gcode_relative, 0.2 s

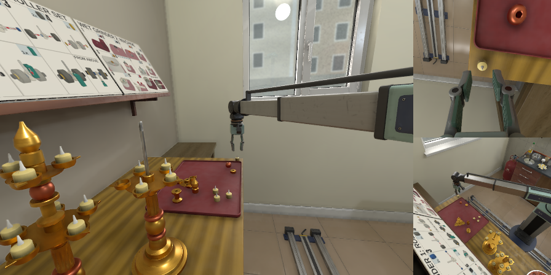R 502 -883 78, 0 1 -100, 98 18 0, 34. Camera 474 121 403, 19 -95 -25, -98 -18 -6

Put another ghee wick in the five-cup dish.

G91 G1 X-0.7 Y-1.8 Z-3.5
